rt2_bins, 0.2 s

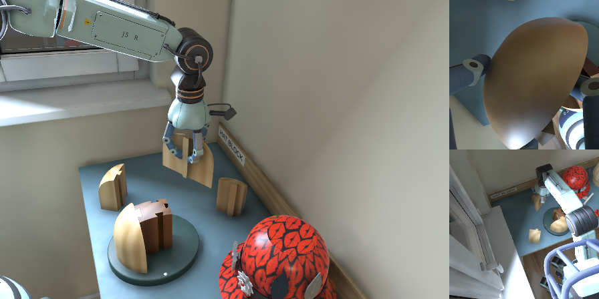R 384 -256 213, 3 -1 -100, -100 6 -3, 44, tips 0 -45 147, 15 17 142, -12 17 142. Base. Camera -171 -589 685, 75 33 -57, 45 -89 9

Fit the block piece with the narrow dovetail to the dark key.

0 92 119 128 128 127 71 203 128 128 128 128 128 128 128 128 128 128 128 128
